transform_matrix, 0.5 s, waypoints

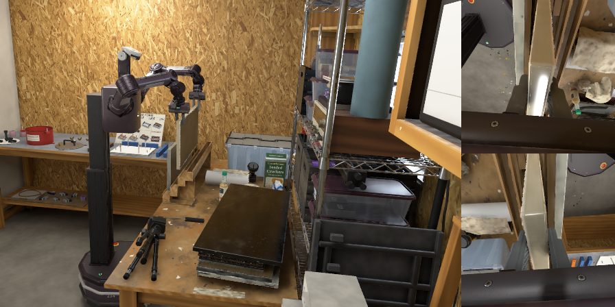R 404 -168 450, 6 33 -94, -99 13 -1, 22. L 469 329 452, -4 -34 -94, 99 -13 1, 22. Base. Camera 574 -2250 861, 6 96 -27, 100 -4 6
right matrix: -0.121 -0.991 0.055 0.404 -0.935 0.133 0.330 -0.168 -0.334 -0.012 -0.943 0.450; gripper: 0.022
left matrix: 0.126 0.991 -0.040 0.469 0.929 -0.132 -0.345 0.329 -0.347 0.007 -0.938 0.452; gripper: 0.022
base: 0.000 0.000 0.000

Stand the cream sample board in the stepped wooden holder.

right matrix: -0.131 -0.990 0.055 0.399 -0.931 0.142 0.336 -0.162 -0.340 -0.008 -0.940 0.383; gripper: 0.000
left matrix: 0.135 0.990 -0.045 0.471 0.928 -0.142 -0.345 0.333 -0.348 0.005 -0.937 0.383; gripper: 0.000
base: 0.000 0.000 -0.001
